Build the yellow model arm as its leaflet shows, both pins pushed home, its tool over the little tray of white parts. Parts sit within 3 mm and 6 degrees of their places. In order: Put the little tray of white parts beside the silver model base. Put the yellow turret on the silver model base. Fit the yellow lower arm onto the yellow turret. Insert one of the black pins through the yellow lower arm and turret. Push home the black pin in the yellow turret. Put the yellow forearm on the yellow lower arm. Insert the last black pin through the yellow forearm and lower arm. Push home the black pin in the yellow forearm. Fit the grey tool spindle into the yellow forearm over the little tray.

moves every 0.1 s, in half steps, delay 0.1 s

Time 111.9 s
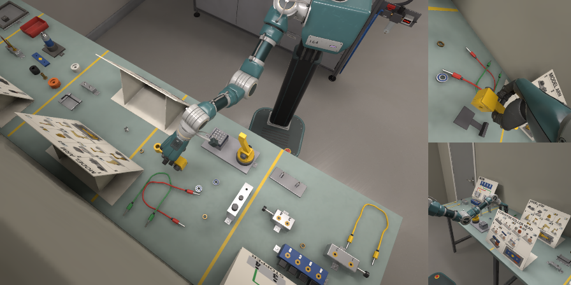C562 R462739351475595517443500418017t515530624i523562625m506562625r490543556l478542551e533719426

hold
hold
hold
Re509496489
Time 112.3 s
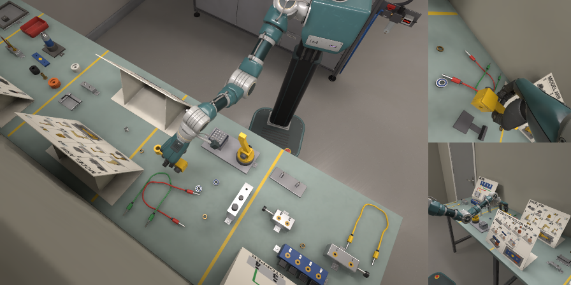C562 R463737349475595517443500418017t515530624i523562625m506562625r490543556l478542551e531716426

R504496500e527492474
R504496500e542488464
Re548484459
Re546478458
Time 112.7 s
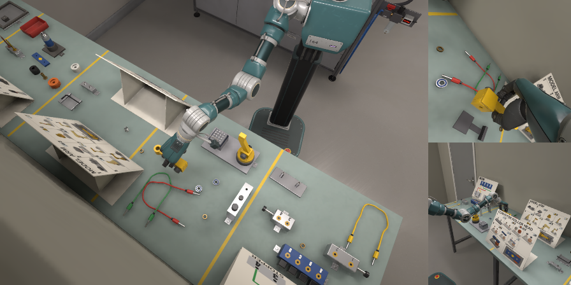C562 R463737349475595517443500418017t515530624i523562625m506562625r490543556l478542551e536716422

Re544472458
Re540468462
Re538464464
Re536460465
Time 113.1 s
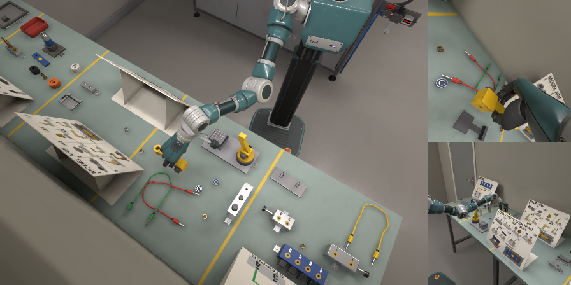C562 R463737349475596516443500418017t515530624i523562625m506562625r490543556l478542551e546711414

Re532454465
Re527454469
Re523448470
R502496502e519448474
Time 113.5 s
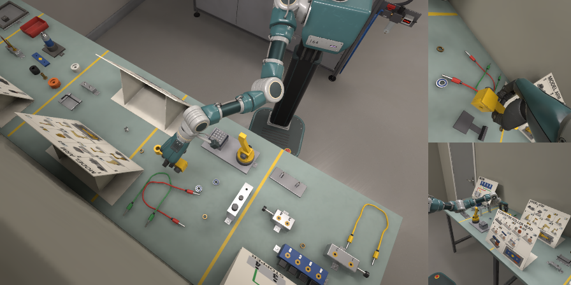C562 R463737349475595517443500418017t515530624i523562625m506562625r490543556l478542551e554703407

Re514444475
Re510444479
Re508440481
Re504440484
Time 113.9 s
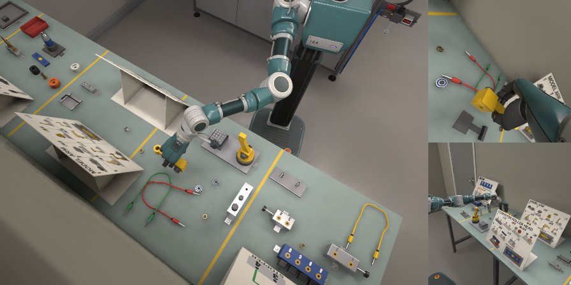C562 R463737349475595517444500417017t515530624i523561625m506562625r490543556l478542551e558692402

Re499440488
Re497456494
hold
R504498502
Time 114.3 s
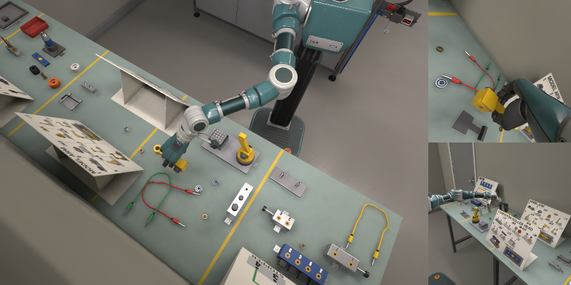C562 R463737349475595517444500417017t515530624i523561625m506562625r490543556l478542551e560681399

hold
hold
R508486505
R513474507
R523452510
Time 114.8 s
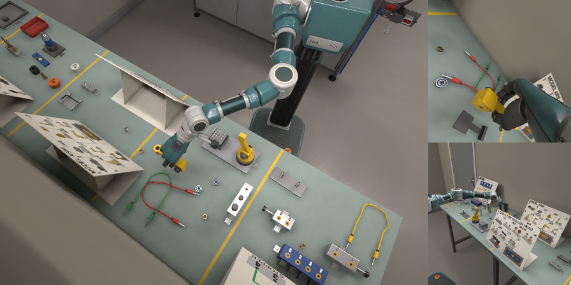C562 R463736349475595517444500417017t515530624i523561625m506562625r490543556l478542551e560680399

R535438515
R548422521t500516495i499492498e551460493
R556420528e557468496
R544436526502502500500e536526502
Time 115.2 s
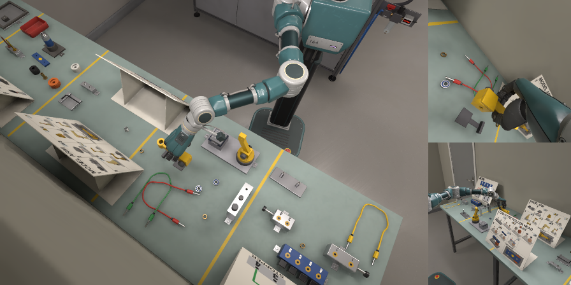C562 R469725351475595517444499417017t515530624i523562625m506562625r490543556l478542551e568674397

R534462517e513582509
R531482509502500498500e501594514
R531482507e499564512
R531478511e501544510
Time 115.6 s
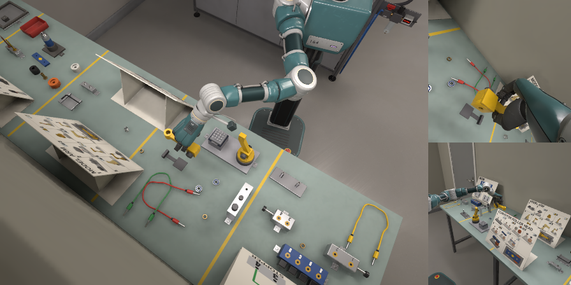C562 R477715355475595517443500418017t514530624i523561626m506562625r490543556l478542551e575684399

R531478513e501538510
R538474518e501546514
R564466528e506566523
R589458539e513576529
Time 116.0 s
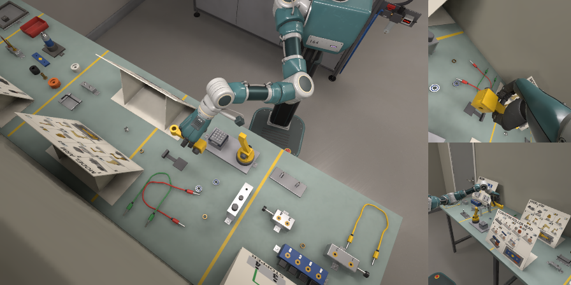C562 R483711357475595517443500418017t514530624i523561626m506562625r490543556l478542551e576693401

R604458542e515574534
R606466545e513568535
R604484544e512566537
R596502542502500498500e508566541
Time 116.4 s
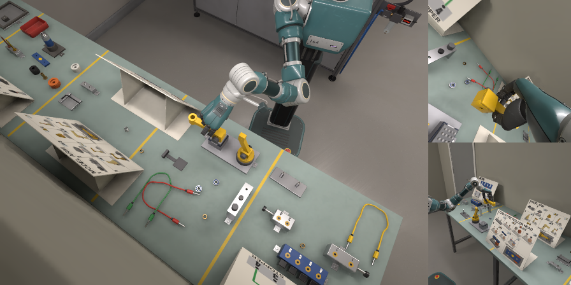C562 R502703365474595517443499418017t514530624i523561626m506562625r490543556l478542551e580708408

R585518534e502564544
R566528529t502516495m500492497e496558544
R544536520e492550541
R527534513e487540535
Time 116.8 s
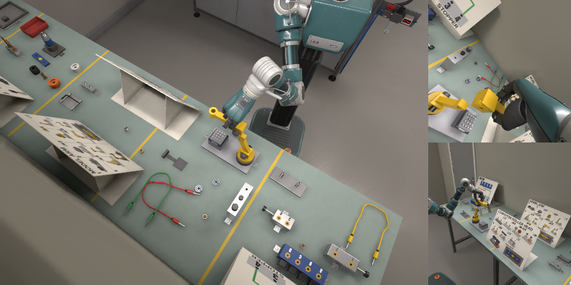C562 R519705372474595517443500418017t514530624i523561626m506562625r490543556l478542551e581722417

R514528505e484528525
R506518503e486518515
hold
hold
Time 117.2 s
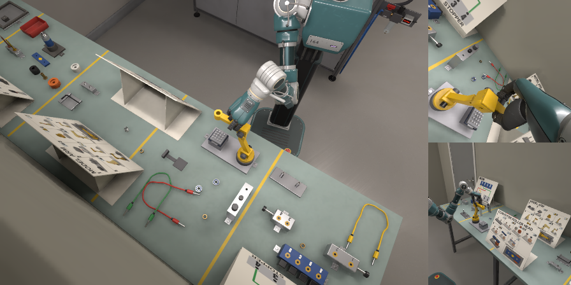C562 R522711374475595518443500418017t514530624i523561626m506562625r490543556l478542551e579728423

hold
R502500502
R502504500e492506503
R504506498498502500500e485510509
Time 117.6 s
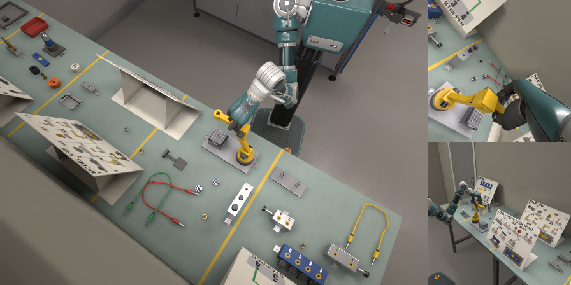C562 R522712374475595518443501418017t514530624i523561626m506562625r490543556l478542551e578728423

R504506496498504500500e483510510
R504506496498504500500t503516496e483508508
R504506496498504500500e485508509
R504508498498504500500e485510509
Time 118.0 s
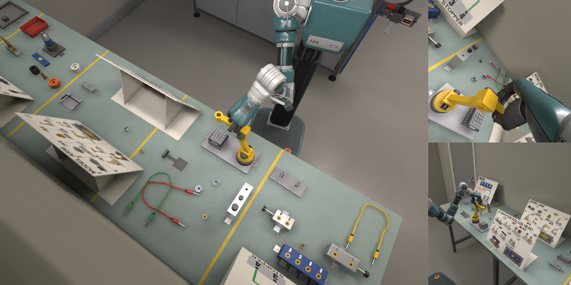C562 R522714373476595517441500419017t514530624i523561626m506562625r490543556l478542551e576730425

R504508500e483510510
R504510500e483512510
R502510502e483510512
R502510500e483510512
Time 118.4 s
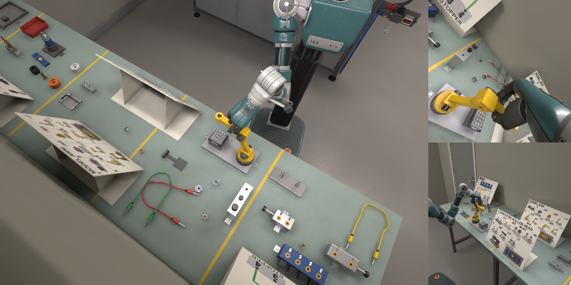C562 R522716373476596517440499420017t515530624i523561626m506562625r490543556l478542551e572732427

R504510500e481508512
R504510502e481510512
R504510502e483510512
R502510502e483508510
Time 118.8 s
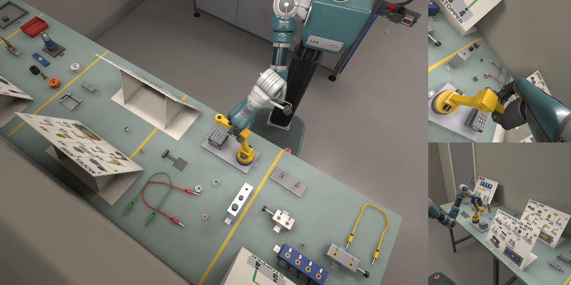C562 R522718373476596517440499420017t515530624i523561626m506562625r490543556l478542551e569734430

R502510500e483508510
R502510500e481506512
R504510500e481506512
R504510502e483506512
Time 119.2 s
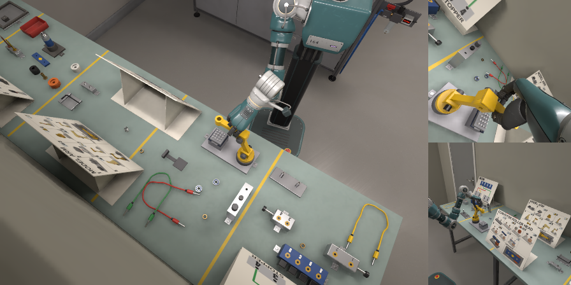C562 R522720372476596517440499420017t515530624i523561626m506562625r490543556l478542551e565736432

R502510502e483506512
R502508500e481506512
R502510500e481506512
R504508502e485506511
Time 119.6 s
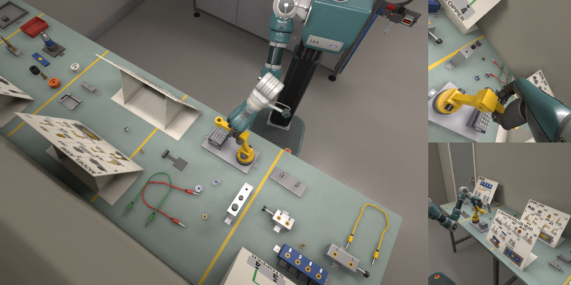C562 R522723373476596517440499420017t515530624i523561626m506562625r490543556l478542551e562737435

R504504502
hold
hold
Rt501510497i500495498m500495498
Rt500502500i500499500m500499500
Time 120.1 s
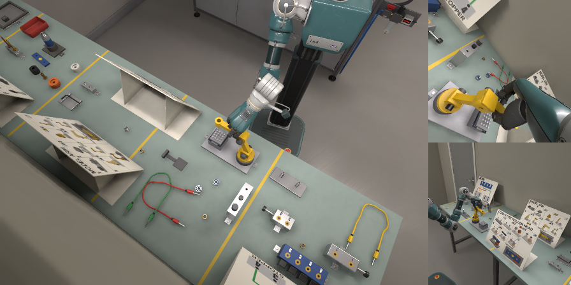C562 R522723373476596517440499420017t514530624i523561626m506562625r490543556l478542551e560738436

Rt500499500i500501500m500501500
Rt500499500i500502500m500502500
Rt500499500i500502500m500502500
Rt501498500i500503500m500503500
Rt501493500i500509500m500507500r500499502l500499502
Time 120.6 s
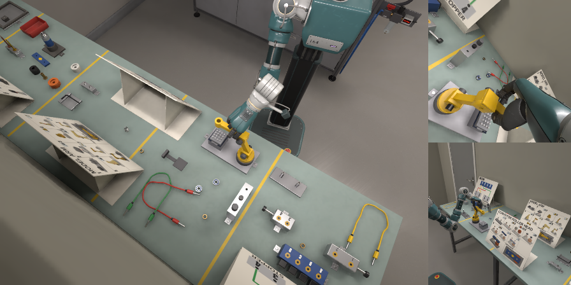C562 R522724373476596517440499420022t514527625i524564626m506565625r490543556l478542551e560738436

Ri500512500m500508500r500499504l500499503
Ri500508500r500497505l501497504
Ri500502500r500499506l501499505
hold
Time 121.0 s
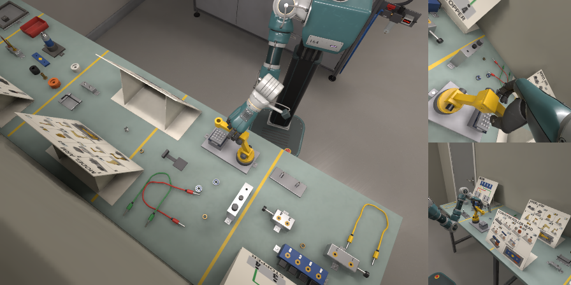C562 R522724373476596517440499420038t515521625i524575626m506573625r490540561l479539555e560738436

Ri500498500r500501503l500500503
R502496502r500500502
R502492502r500500502l500500502e486496497
R502480500e479490492
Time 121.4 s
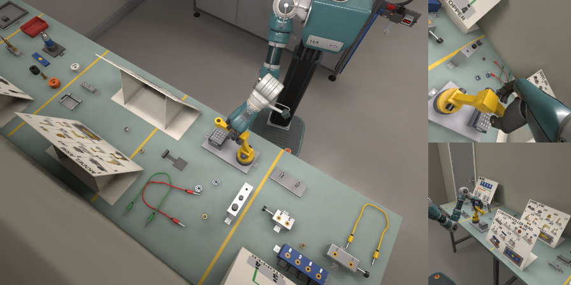C562 R522723373476596517440499420038t515520625i524573626m506573625r490540565l478539559e560738436

R502464500r500500501e480482480
R502454502
R504458502e499478472
R504470502e512484475
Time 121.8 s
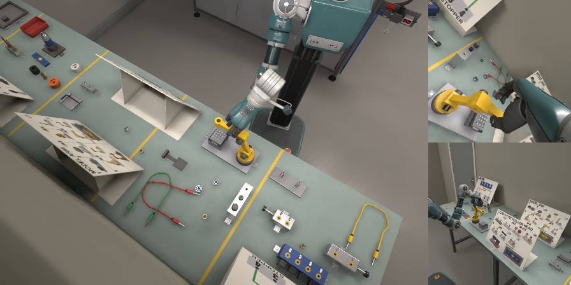C562 R522717373476596517440499420037t515520625i524573626m506573625r490540566l478539560e556735433

R504484502e514492485
hold
hold
hold
R501496492500498500500
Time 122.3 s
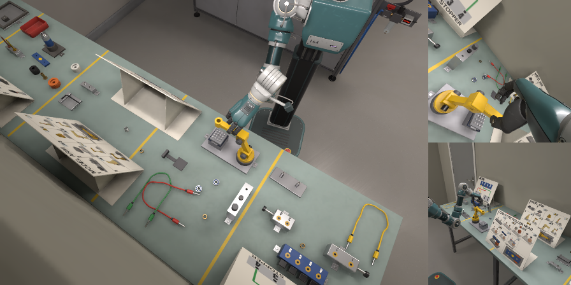C562 R522714373476596517440499420037t515520625i524573626m506573625r490540566l478539560e558733430

R500490482500494498500e483488490
R498486464500488496500e472480483
R493486445498482496500e474472477
R494488423499474494500
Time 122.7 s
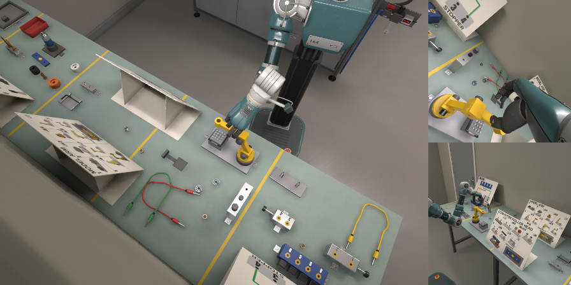C562 R522712367477596516445501417037t515520625i524573626m506573625r490540566l478539560e555731428

R493488409499470492500
R494490401499466490500e476452461
R494496397497464490500e451448471
R496502399497464490500e433448483
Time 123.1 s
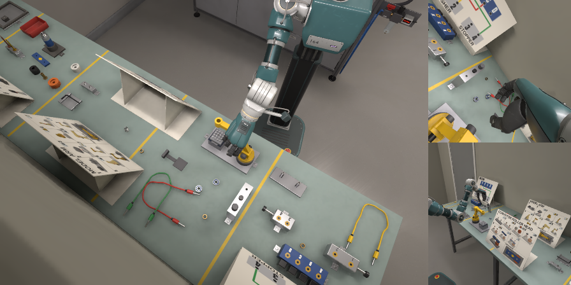C562 R520711348480597511464503407037t515520625i524573626m506573625r490540566l478539560e552722420

R499508403497464490500e431444487
R505512412497464490500e443444488
R508516420497464490500e455444488
R511518431497462490500e463446488
